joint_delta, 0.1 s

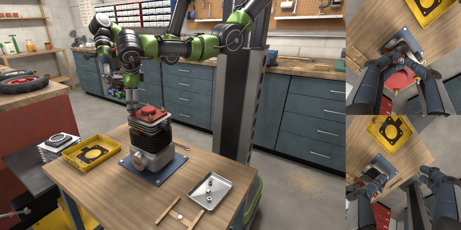R joints 23 15 107 41 -106 121, 535 -335 310, 0 0 -100, -59 -81 0, 70, tips 0 -45 145, 12 43 147, -12 43 146. L joints -29 40 57 40 -101 80, 582 -145 254, 6 -5 -100, -69 -72 0, 0, tips 0 9 144, 12 -12 147, -12 -4 144. Torso joints 755. Base. Camera 1027 395 549, -70 -56 -44, -61 79 -4

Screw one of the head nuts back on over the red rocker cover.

R500500499500500500501t500500500i500500500m500500500 L499479538499561612519t500510501i500494500m500485503 B500500500
